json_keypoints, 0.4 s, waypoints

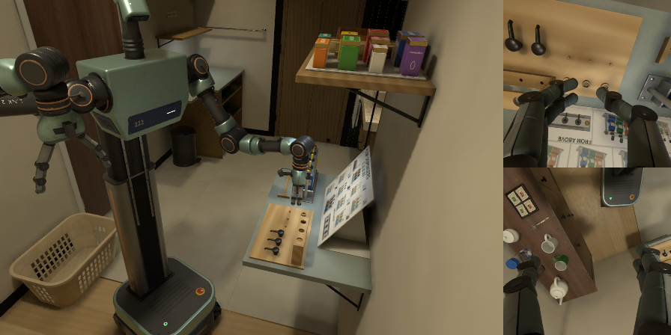R 333 -398 489, 0 0 -100, 0 100 0, 126, tips 0 -75 146, 12 74 147, -12 74 147. L 554 299 122, 0 0 -100, -46 89 0, 25, tips 0 21 145, 12 -21 147, -12 -20 146. Base. Camera 1025 -667 882, -50 70 -51, 80 60 3
{"right": {"points": [333.9, -398.1, 609.3, 333.3, -470.7, 489.0, 333.3, -324.6, 489.5], "thumb": [0.0, -74.9, 145.6], "index": [11.5, 73.6, 146.7], "middle": [-11.5, 73.6, 146.7]}, "left": {"points": [553.4, 298.7, 241.5, 543.4, 318.7, 121.5, 564.0, 279.1, 121.5], "thumb": [0.0, 21.4, 145.1], "index": [11.5, -20.5, 146.7], "middle": [-11.5, -20.1, 146.4]}, "base": [0.0, 0.0, 0.000]}

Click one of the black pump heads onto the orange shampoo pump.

{"right": {"points": [328.1, -392.8, 611.4, 328.2, -465.9, 491.5, 328.2, -319.8, 491.4]}, "left": {"points": [549.7, 303.0, 241.8, 540.0, 322.7, 121.7, 560.6, 283.1, 121.9], "thumb": [0.0, 21.6, 145.0], "index": [11.5, -20.6, 146.7], "middle": [-11.5, -19.4, 146.5]}, "base": [-25.0, 38.3, -0.107]}
